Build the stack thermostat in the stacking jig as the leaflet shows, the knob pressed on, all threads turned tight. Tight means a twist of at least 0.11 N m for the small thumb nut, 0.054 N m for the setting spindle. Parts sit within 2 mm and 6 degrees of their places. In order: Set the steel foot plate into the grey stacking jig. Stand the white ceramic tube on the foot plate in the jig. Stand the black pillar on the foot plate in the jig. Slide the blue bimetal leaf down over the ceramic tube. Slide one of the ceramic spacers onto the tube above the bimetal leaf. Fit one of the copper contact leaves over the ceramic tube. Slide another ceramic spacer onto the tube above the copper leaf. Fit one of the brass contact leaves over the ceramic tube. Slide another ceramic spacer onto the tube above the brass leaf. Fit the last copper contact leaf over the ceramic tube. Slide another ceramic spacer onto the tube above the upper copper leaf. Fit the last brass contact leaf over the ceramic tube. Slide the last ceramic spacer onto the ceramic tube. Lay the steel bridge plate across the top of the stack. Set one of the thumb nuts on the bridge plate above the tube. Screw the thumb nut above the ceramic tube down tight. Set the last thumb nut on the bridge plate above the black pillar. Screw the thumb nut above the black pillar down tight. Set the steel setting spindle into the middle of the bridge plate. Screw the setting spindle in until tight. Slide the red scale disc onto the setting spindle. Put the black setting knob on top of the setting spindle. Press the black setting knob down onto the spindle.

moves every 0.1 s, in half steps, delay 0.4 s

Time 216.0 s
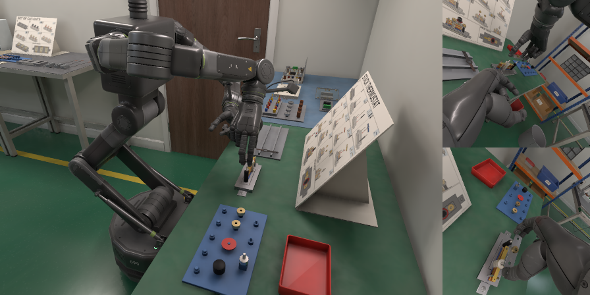C530 R520600413501600501469501405072t515503624i524590625m506590625r490542558l478541552e460532402 L496605459434521428426500568019t515477625i515429625m506456574r490460566l479461560e507593588

hold
hold
R499498502502500501500
R499500502
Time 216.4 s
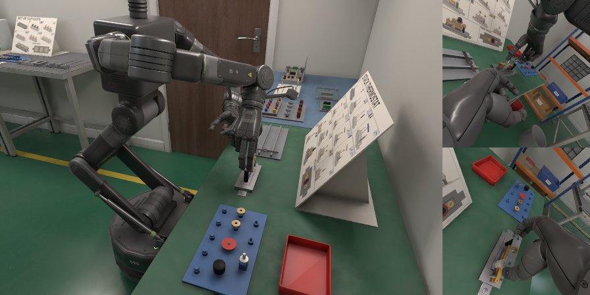C530 R519604413501600500469501405072t515503624i524590625m506590625r490542558l478541552e460534402 L496605459434521428426500568019t515477625i515429625m506456574r490460566l479461560e507593588

R499504502
R499506502
R499508502
R500506503
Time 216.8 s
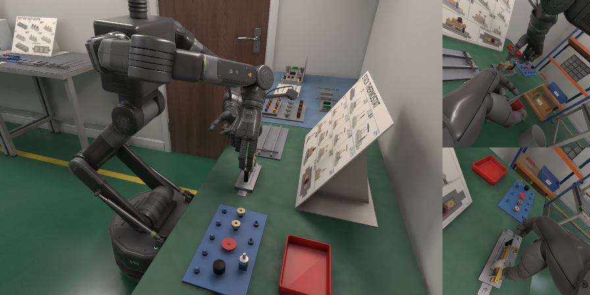C530 R519604413501600501469501405072t514503625i524590625m506590625r490542557l478541552e460534402 L496605459434521428426500568019t515477625i515429625m506456574r490460566l479461560e507593588

R499504504
hold
R499498502t501508500i500497500
hold
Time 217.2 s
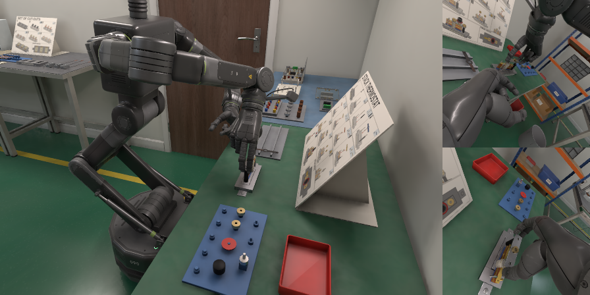C530 R519605413500600501469501405072t514503625i524590625m506590625r490542557l478541552e461535402 L496605459434521428426500568019t515477625i515429625m506456574r490460566l479461560e507593588

hold
hold
R499502502500500503500
R499506504502502504500
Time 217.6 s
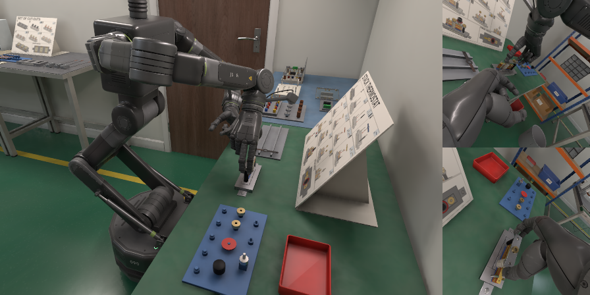C530 R520606413500600501469501405072t514503625i524590625m506590625r490542557l478541552e461536402 L496605459434521428426500568019t515477625i515429625m506456574r490460566l479461560e507593588

R499508504
R499506502t501505500m500497500
Rt500502500i500499500m500499500
Rt500499500i500501500m500501500
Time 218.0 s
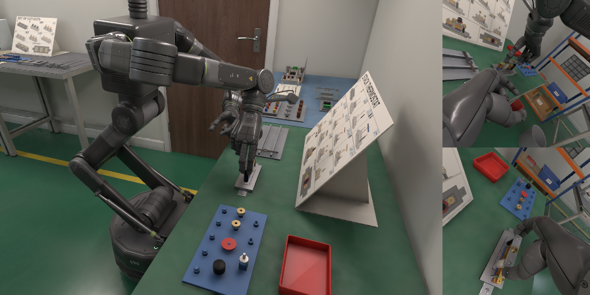C530 R520607413499600502469501405072t514503624i524590625m506590625r490542557l478541552e461536402 L496605459434521428426500568019t515477625i515429625m506456574r490460566l479461560e507593588

Rt500499500
R499496502t500498500i500502500m500502500
R499490502t500498500i500503500m500503500
R498480503t500497500i500504500m500503500
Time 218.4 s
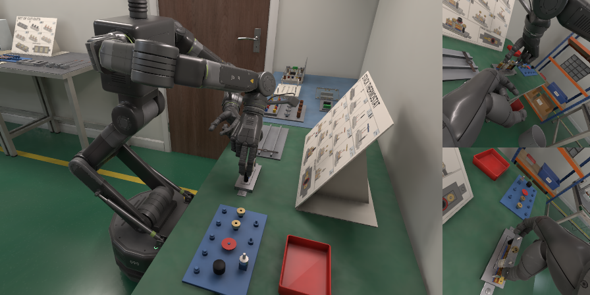C530 R520608413499600502468502405074t515502624i524591625m506591625r490542557l478541552e462537403 L496605459434521428426500568019t515477625i515429625m506456574r490460566l479461560e507593588

R498468503498500499500t500498500r500500502l500498502
R498456503497500498500m500501500r500497504l500499504
R499456502r500498506
R499462502497500498500l500500503e499480502
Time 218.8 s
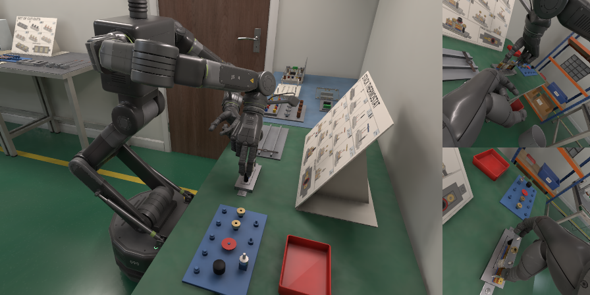C530 R520607413499600502468502405080t514499624i524594625m506594625r490542557l478541552e461536403 L496605459434521428426500568019t515477625i515429625m506456574r490460566l479461560e507593588

R499478502r500501503e502486504
Rr500500502l500500502
Rr500500502
Rr500500502l501500501
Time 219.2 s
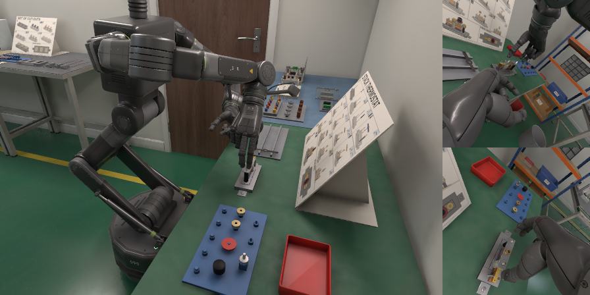C530 R520600413500600501468501405082t514498624i524596625m506595625r490540562l478540556e461534402 L496605459434521428426500568019t515477625i515429625m506456574r490460566l479461560e507593588

hold
R498498499500496500500t501506500i500493500m500495500l501499501 L500498500
R496496492500490500500t501512500i500487500m500489500 L501498498
R494496478500478500500t500513500i500487500m500488500 L507498493501500498500
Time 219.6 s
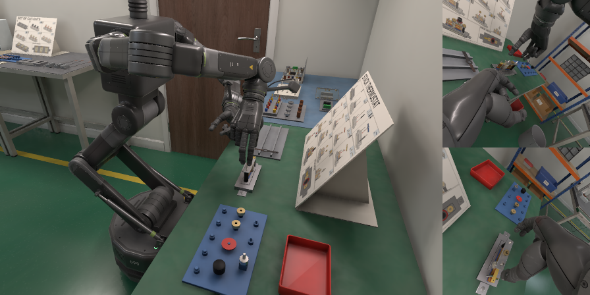C530 R520599413500600500468500405082t514498624i524596625m506595625r490540566l478540559e460532402 L496605459434521428426500568019t515477625i515429625m506456574r490460566l479461560e507593588

R491496464500464500500t500512500i500487500m500488500 L514498488
R490496456500450500500t500511500i500487500m500488500 L523498482502498497500
R490496453500444500500t500510500i500488500m500488500 L529498477505498496500
R488498455500440500500t500509500i500496500m500489500e426498462 L538500471506498495500
R488496455498438499500t500508500i500496500m500495500e424498462 L546498464509498491500e520476458
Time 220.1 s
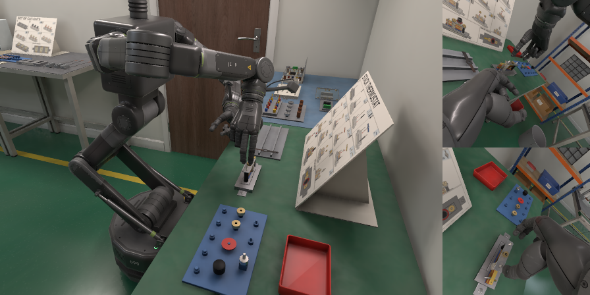C530 R519599411500600500477500403057t515510624i524582625m506583625r490540566l479539559e456531399 L497605458434521428426500568019t515477625i515429625m506456574r490460566l479461560e508592586

R490496459498438499500t500503500i500497500m500497500e421502465 L551500460510496490500e517476453
R491494461498438499500i500499500e421506470 L553494457511494491500e513472451
R490498463500438500500t500503499i499499500m500497499r500500499l500500499 L553500457511494491500e515476449
R490496463500438500500t500502500i500499500m500499500r500499500l500500501 L555500458513494489500
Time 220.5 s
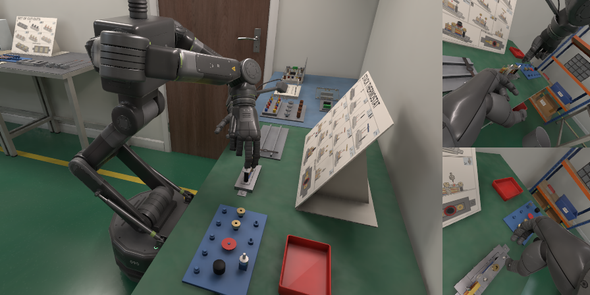C530 R517598403499600500509500400034t515521624i524570625m506570626r490540566l479539559e447531394 L502605453435525428426500567019t515477625i515429625m506456574r490460566l479461560e511589582

R491496461500438500500t500502500i500499500m500499500r500500499l501500500 L555500458511496488500
R490496463500438500500t500506499i500497499m500497499r500500498l500500498 L554500460511496491500
R490496463501438498500t500500501i500499500m500501500r500501500l501500500 L550498462509496491500
R490496463501438498500t500498500r500500501l500500501 L546498467507496493500
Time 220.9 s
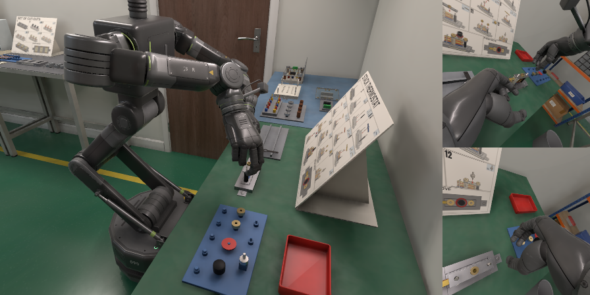C530 R516598394500600500553500415026t515526624i523568625m506566625r490540566l479539559e428533387 L513606444439535428424500565019t515477625i515429625m506456574r490460566l479461560e515583570

R491498461500438500500i500501501 L537498473506496495500
R489496460500438500500t500499500 L531498478505498496500
R490496459498438499500 L522498484504498495500
R490500459498438499500 L514498491
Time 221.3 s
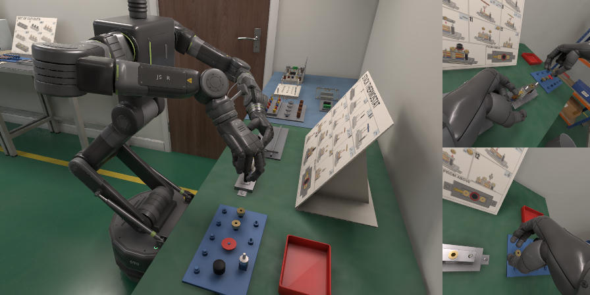C530 R514598387499600500579501439020t515530624i524566625m506565625r490540565l479539558e418536385 L522606437443542430422500563019t515477625i515429625m506456574r490460566l479461560e515581563

R491508464498438499500e506506499 L508498496
R495518476498442499500e514504501
R497522490498452499500 L499498502
R497524498498466499500
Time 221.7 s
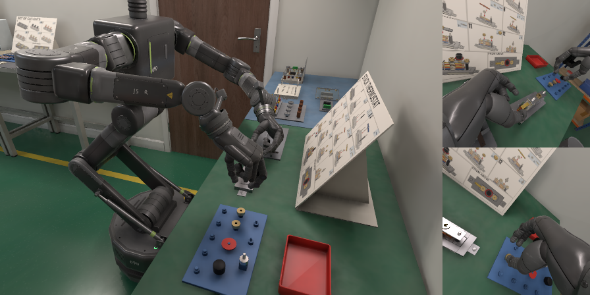C530 R512598378500600500598500481025t515527624i524567626m506567625r490540566l479539560e411539384 L529607431445547431421500562019t515477625i515429625m506456574r490460566l479461560e514580555

R496516502500480500500
hold
hold
hold
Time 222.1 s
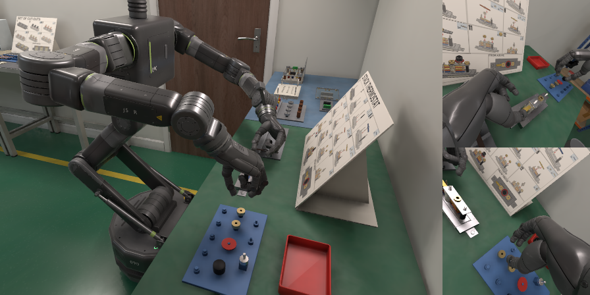C530 R512601373500600500599500512025t515527624i524567626m506567625r490540566l479539560e413540384 L530607431446547430421500562019t515477625i515429625m506456574r490460566l479461560e514580555

R500508503 L492504494
R499520502 L485510484
R499534502 L479516475
R499538502 L477516474
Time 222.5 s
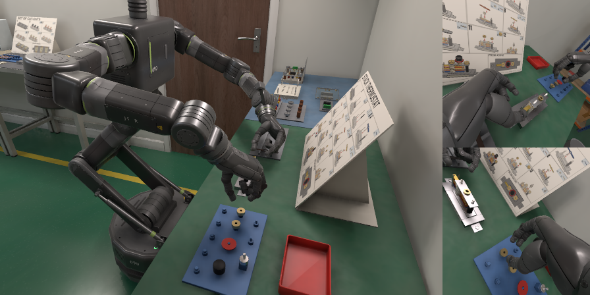C530 R511604373500600500598500521025t515527624i524567626m506567625r490540566l479539560e414541384 L530607431446547430421500562019t515477625i515429625m506456574r490460566l479461560e514580555

R498536503 L477516474
R498528503 L478514476
R499520502 L481512479e492500474
R500514503t500503500i500496500m500497500 L483510483t501496500i500503500
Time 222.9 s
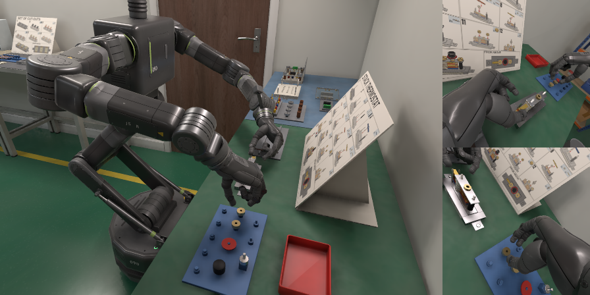C530 R511610373500600500598500521025t515527624i524567626m506567625r490540566l479539560e416542384 L526610426446547430421500562019t515477625i515429625m506456574r490460566l479461560e512581551

R500506503t500505500i500494500m500495500 L490506490t500494500i500505500
Rt500505500i500494500m500495500 Lt500494500i500505500
R498498503t500504500i500494500m500495500 L499500502t500494500i500505500
Rt500504500i500494500m500495500 Lt500495500i500505500
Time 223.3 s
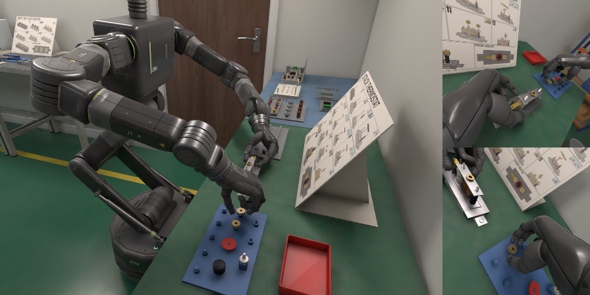C530 R511615373500600500598500521023t515528624i524566626m506566625r490540566l479539560e417544384 L523612422446547430421500562018t515476625i515430625m506456574r490460566l479461560e511582547

Rt500499500i500499499m500495500 Lt500495500i500505500
Rt500503500i499497499m500499500 Lt500500499i501505500
Rt501508498i499495498m500498498r500500499l500500499 Lt500496499i500503499l500500499
Rt501508498r500500497l500500497 Lt501491498i501506498m500500497r500500498l500500498
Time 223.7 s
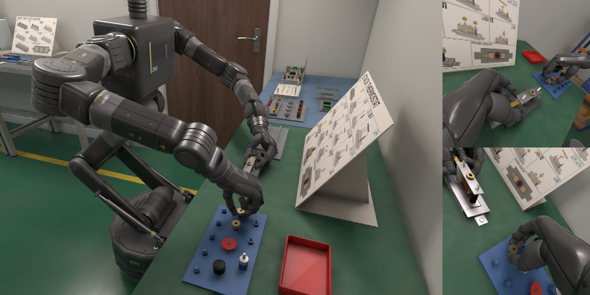C530 R511615373500600500598500521013t515531625i524559626m506560626r490540566l479539560e417544384 L522613421446547430421500562008t515469625i515436626m506456574r490460566l479461560e510582546

L498498503t501490498r500500497l501500497
Rt501506498r500500497l501500497 Li501506498m500500497r500500497
Rr500500497l501501498 Lm500500497r500500497l501499497
R499496502l500501498 L499500502t500492498m500500497r500500497
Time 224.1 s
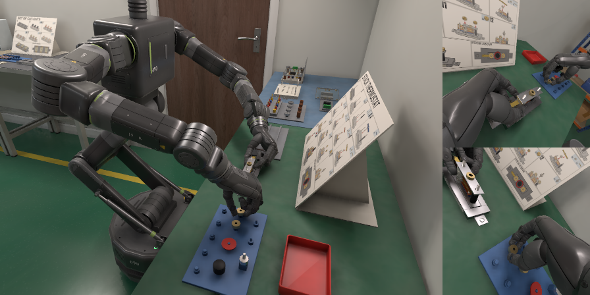C530 R511615373500600500598500521012t515532625i524559626m506559625r490540565l478539558e417544384 L522613421446547430421500562007t515469625i515439625m506456574r490460566l478461559e510582546

R499490502r500501498 Lm500500497r500500497l500500498
R499484502i499495499l500500499 Lm500500497r500500497l500500498
R499474502r500501499
R498468503t501507498r500501499l500500499 Lm500500497r499499498l500499498
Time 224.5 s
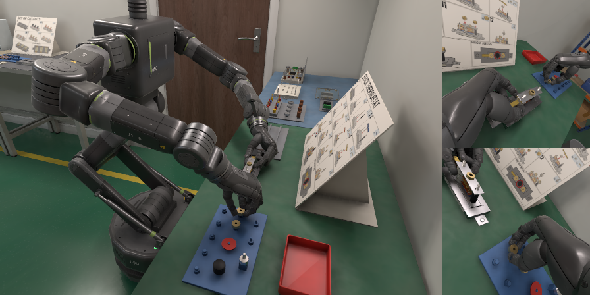C530 R511615373500600500598500521012t515532624i524559626m506559625r490540561l479540555e417544384 L522613421446547430421500562006t516468625i516439625m507456570r490460562l479460555e510582546

R500464503e494484501
R499468502r500501499
R500478503i499494498 Lr500498499
Rm500497499l501501499
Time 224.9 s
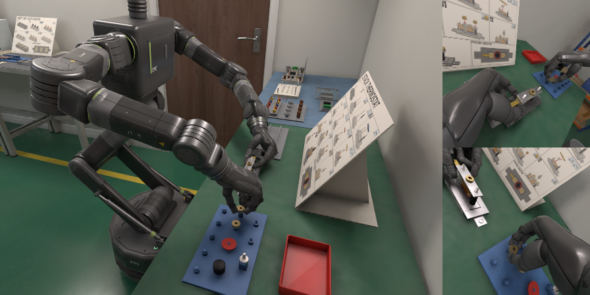C530 R511612373500600500598500521012t515532624i524559626m506559625r490541560l478540554e416543384 L522614421446547430421500562006t516468625i516439625m507456566r490460559l479460553e510582546

Rr499500499
Rt502508498
hold
hold
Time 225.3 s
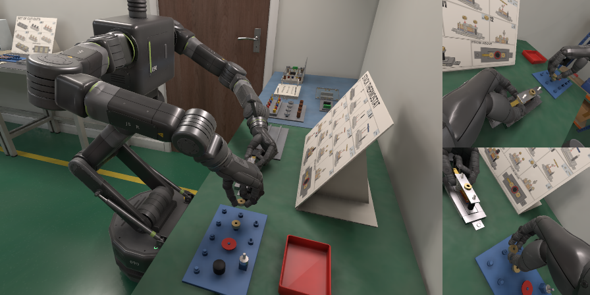C530 R511608373500600500598500521012t514532624i525558626m506559625r490542559l478541553e416541384 L522614421446547430421500561006t516468625i516439625m507456565r490458557l478459552e510582545

R501488516500496500500
R504478532500492500500
R510462564503482500500
R516452591503474500500
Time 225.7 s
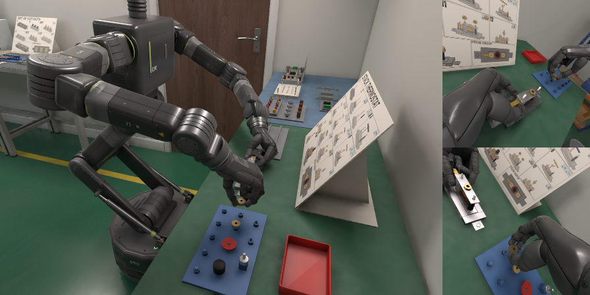C530 R512608373500600500598500521012t515532624i525558626m506559625r490542558l479541553e416541384 L522614421446547430421500561006t516468625i516439625m507456565r490458557l479459552e510582545

R525454619504462501500
R527464633504456501500e541484505
R528478639504454501500e556484508
R526484635504458501500
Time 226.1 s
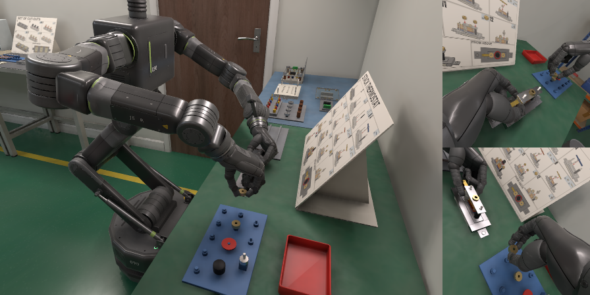C530 R513602383500600501595499531012t515532624i525558626m506559625r490542558l479541553e416540384 L522614421446547430421500562006t516468625i516439625m507456565r490458557l479459552e510582546

R521490614504468501500
R515496585504478501500
R507508549
R502520524500496500500
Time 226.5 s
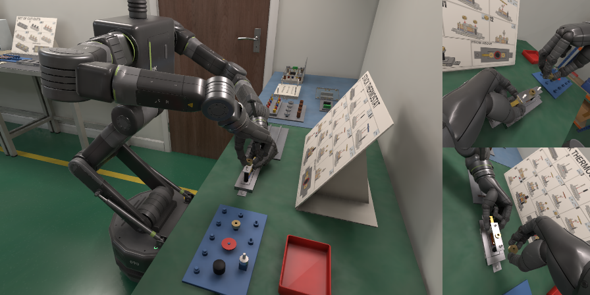C530 R519597408499600503583499556012t515532624i525558626m506559625r490542558l479541553e425537386 L522614421446547430421500562006t516468625i516439625m507456565r490458557l479459552e510582546

R500524507
R499520502
R499512502
R499504502
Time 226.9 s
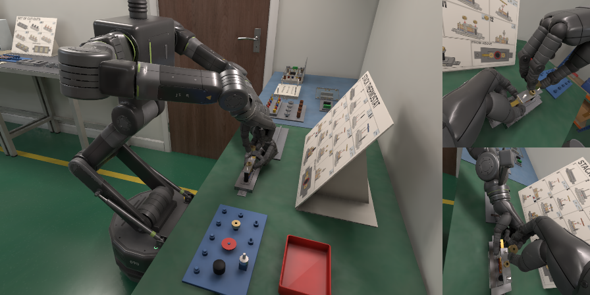C530 R521599420498600505576498564012t515532624i525558626m506559625r490542558l479541553e431538387 L522614421446547430421500561006t516468625i516439625m507456565r490458557l479459552e510582546

hold
hold
hold
hold
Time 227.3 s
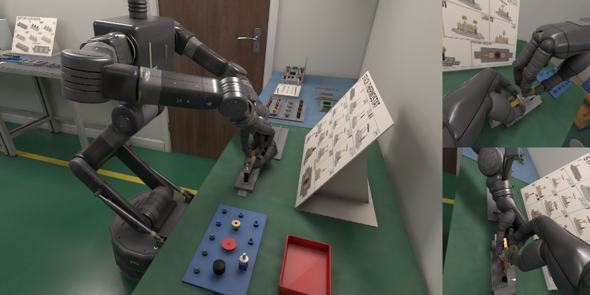C530 R521602420498600505576499564012t515532624i525558626m506559625r490542558l479541553e431539387 L522614421446547430421500561006t516468625i516439625m507456565r490458557l479459552e510582546

R500498503499500502500
hold
R500500503
R499504502 Lt498492498
R499506502
R499508502
R499506504
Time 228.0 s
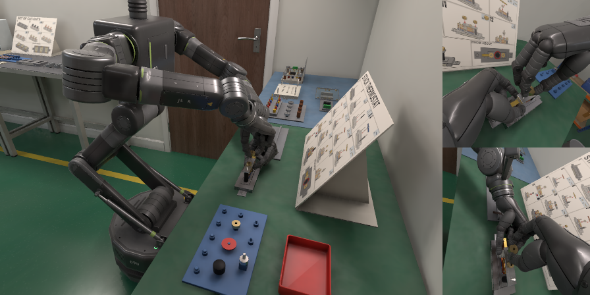C530 R522602420497600504577499564012t515532624i525558626m506559625r490542558l479541553e432539387 L522614421446547430421500561006t516468625i516439625m507456565r490458557l479459552e510582546

R499504504
hold
hold
R499498502
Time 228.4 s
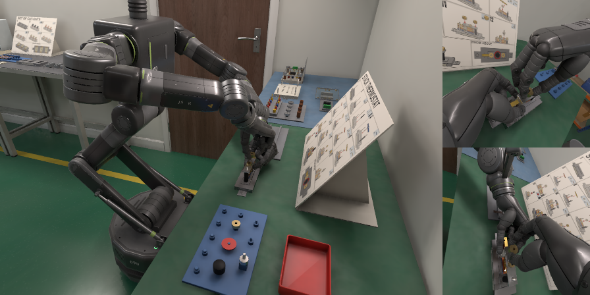C530 R522604420497600504577499564012t515532624i525558626m506559625r490542558l479541553e432539387 L522614421446547430421500561006t516468625i516439625m507456565r490458557l479459552e510582546

hold
R499500502497500500500
R498502503494500495500e496492499
R496504505492514494500e487482498 L500498500
R496500505494540495500
R498498503497562498500
